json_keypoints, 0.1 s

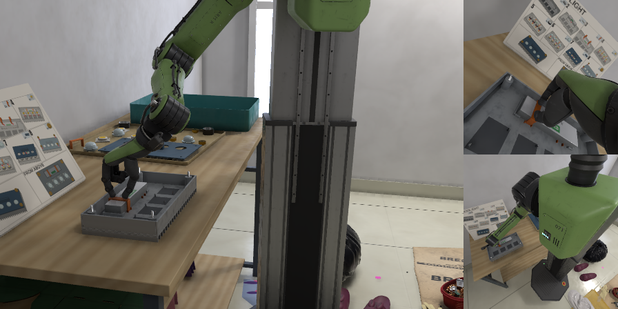R 254 -488 60, -6 -7 -100, -21 -97 8, 3, tips 14 36 123, 15 65 126, 7 43 74, -10 40 66. Base. Camera 1293 -264 461, -96 3 -28, 2 100 2
{"arm": {"points": [261.3, -479.7, 179.1, 257.0, -476.6, 58.6, 252.0, -499.4, 60.5], "thumb": [14.4, 35.8, 122.7], "index": [14.8, 65.4, 125.6], "middle": [6.5, 43.1, 74.0], "ring": [-10.0, 40.0, 65.9]}, "base": [0.0, 0.0, 0.000]}

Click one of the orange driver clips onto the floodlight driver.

{"arm": {"points": [259.8, -484.4, 174.4, 257.2, -468.3, 53.0, 247.1, -516.7, 56.9], "thumb": [16.4, 7.9, 125.2], "index": [14.8, 73.0, 125.6], "middle": [6.4, 43.3, 73.8], "ring": [-10.0, 40.1, 65.3]}}
